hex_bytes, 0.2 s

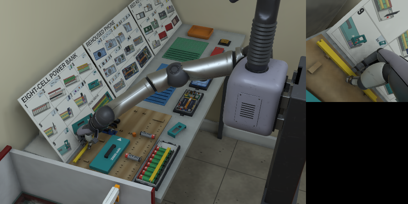R -277 1049 1088, 0 100 0, -91 0 40, 3, tips 12 28 105, 13 49 107, 6 36 63, -8 34 55. Base. Camera 1065, -1 61 79, 100 1 0

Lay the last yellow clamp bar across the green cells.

800800800800800800FFF80C8747DE8197B27DE8008007E27FF8007D7800800800
